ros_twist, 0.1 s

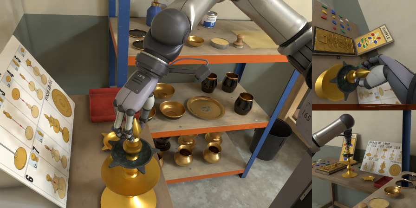R 530 40 247, -1 -1 -100, 68 73 -1, 25, tips 12 20 104, 20 56 106, 4 58 105, -8 35 48. Base. Camera 549 392 578, -12 -79 -60, -99 7 10

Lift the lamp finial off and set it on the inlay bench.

twist: {linear: {x: 0.000, y: 0.000, z: 0.000}, angular: {x: 0.00, y: 0.01, z: 1.95}}
gripper: {position: 0.010}
thumb: {thumb_x: 0.000, thumb_y: 0.000, thumb_z: 0.000}
index: {index_x: 0.000, index_y: 0.000, index_z: 0.000}
middle: {middle_x: 0.000, middle_y: 0.000, middle_z: 0.000}
ring: {ring_x: 0.000, ring_y: 0.000, ring_z: 0.000}
cmd_vel: {linear: {x: 0.000, y: 0.000}, angular: {z: 0.00}}
